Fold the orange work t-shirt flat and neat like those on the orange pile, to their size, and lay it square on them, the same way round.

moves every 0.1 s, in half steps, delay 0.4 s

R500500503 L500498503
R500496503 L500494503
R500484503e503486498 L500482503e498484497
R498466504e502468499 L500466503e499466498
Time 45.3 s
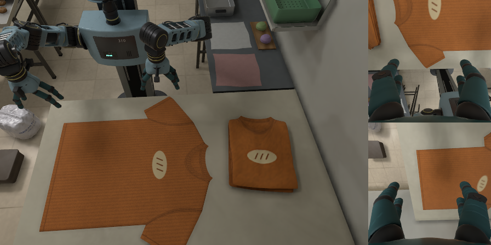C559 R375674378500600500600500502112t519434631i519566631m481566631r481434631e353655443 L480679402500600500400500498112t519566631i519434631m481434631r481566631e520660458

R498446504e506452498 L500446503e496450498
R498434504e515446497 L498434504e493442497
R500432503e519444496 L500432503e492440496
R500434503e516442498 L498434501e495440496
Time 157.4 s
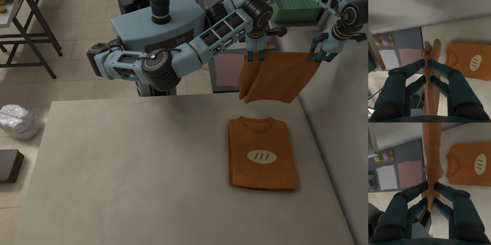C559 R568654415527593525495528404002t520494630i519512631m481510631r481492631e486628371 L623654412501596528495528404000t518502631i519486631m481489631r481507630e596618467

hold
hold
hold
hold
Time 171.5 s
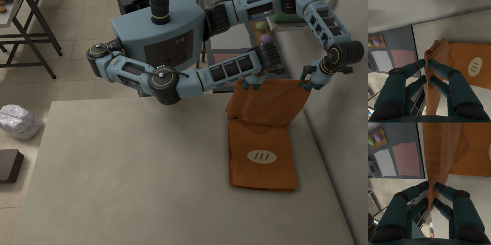C559 R565676402503591541494541409002t520494630i519512631m481510631r481492631e489642368 L620676399502595532494532405000t518502631i519486631m481489631r481507630e599624456

R493534463490500500500 L493532463493500500500e504522470
R493534463488500501500 L495534462493500500500
R493534463488498501500 L495534462492498499500
R495534462488498501500 L495536462492498499500
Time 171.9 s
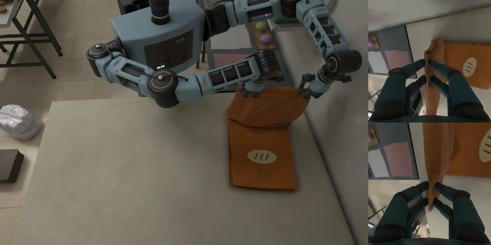C559 R565681396503593536494536407002t520494630i519512631m481510631r481492631e488643367 L620681393502596529494529405000t518502631i519486631m481489631r481507630e599625451

R495534462490500500500 L495534462492500499500
R494536460490500500500 L495534462492500499500
R492536461490500500500 L493534463492500499500
R493536463488500501500 L493534463490500500500e501528474
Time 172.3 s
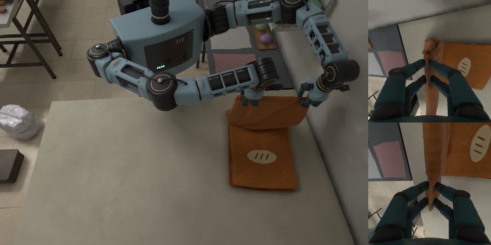C559 R565687390502595531494531405002t520494630i519512631m481510631r481492631e487645365 L619687387502597526494526404000t518502631i519486631m481490631r481507630e599628447

R493534463488500501500 L493534463490500500500
R494534465488500501500 L494534465490500500500
R494534465488500501500 L494534465492500499500
R494534465490500500500 L494534465492500499500
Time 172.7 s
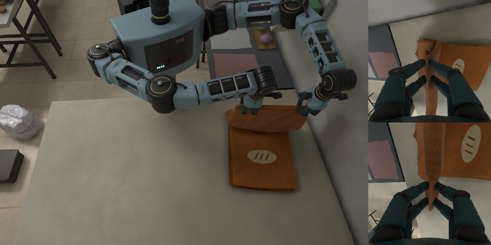C559 R564692384502597526494526404002t520494630i519512631m481510631r481492631e487646364 L619692381502598522494522403000t518502631i519486631m481490631r481507630e599630443

R494534465490500500500 L494532465492500499500
R493532466490500500500 L496532466492500499500
R495532469490498500500 L497532468492500499500
R495530469490498500500 L496530471492500499500
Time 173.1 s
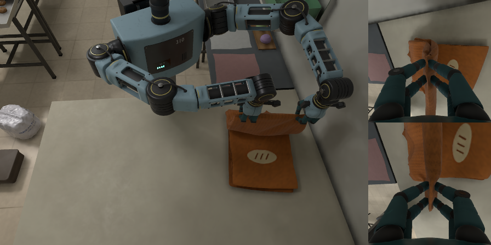C559 R564698378501598520493520402002t520494629i519512631m481511631r481492631e486648363 L619698375502598518494518402000t518502631i519486631m481490631r481507630e599634439

R495530472490498500500 L495530472492500499500
R495528472490500500500 L495528472492500499500
R493526473 L494526475493500497500
R494526475493500500500 L495524476493500497500
